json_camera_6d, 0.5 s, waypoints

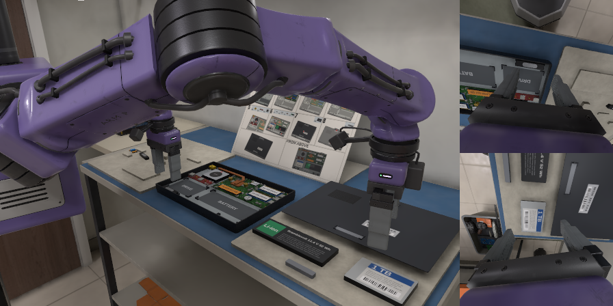R 256 119 594, 4 94 34, 52 -32 80, 94. L -172 52 984, 5 94 35, -69 -22 69, 67. Base. Camera 445, -4 -94 -35
{"right": {"position": [0.256, 0.119, 0.594], "rotation": [-0.855, -0.143, 0.498, 0.516, -0.316, 0.796], "gripper": 0.094}, "left": {"position": [-0.172, 0.052, 0.984], "rotation": [-0.722, 0.272, -0.636, -0.690, -0.220, 0.689], "gripper": 0.067}, "base": [0.000, 0.000, 0.000]}

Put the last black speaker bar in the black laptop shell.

{"right": {"position": [0.256, 0.118, 0.594], "rotation": [-0.855, -0.142, 0.498, 0.516, -0.316, 0.796], "gripper": 0.094}, "left": {"position": [-0.268, -0.030, 1.157], "rotation": [-0.808, 0.240, -0.538, -0.587, -0.255, 0.768], "gripper": 0.067}, "base": [0.000, 0.000, 0.000]}
